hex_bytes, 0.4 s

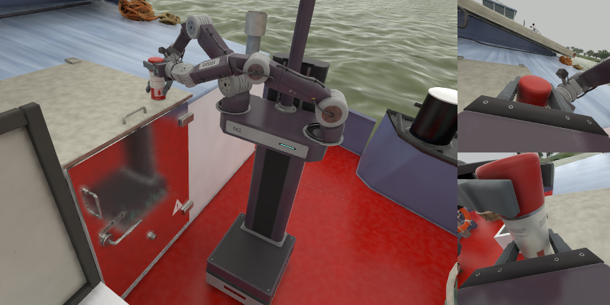R -281 509 1162, -18 40 -90, -98 -1 20, 65. L -290 397 1191, -66 10 74, 75 0 66, 64. Camera 1639, 4 58 82, 100 -7 0

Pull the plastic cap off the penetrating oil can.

8008008008008008007F59917FE7D1800800800827
